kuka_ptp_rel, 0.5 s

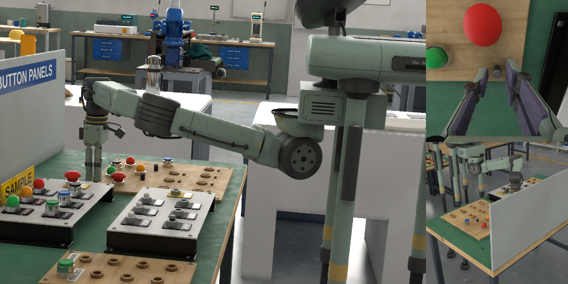R joints -24 105 93 80 75 90 124, 790 -171 34, 0 0 -100, 0 100 0, 26. Torso joints 620. Base. Camera 253 1642 532, 11 -97 -20, -99 -12 6

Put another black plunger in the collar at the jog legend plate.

PTP_REL {A1 -0.17, A2 -0.02, A3 0.02, A4 0.27, A5 0.02, A6 -0.11, A7 -0.10}
GRIP(0.3)
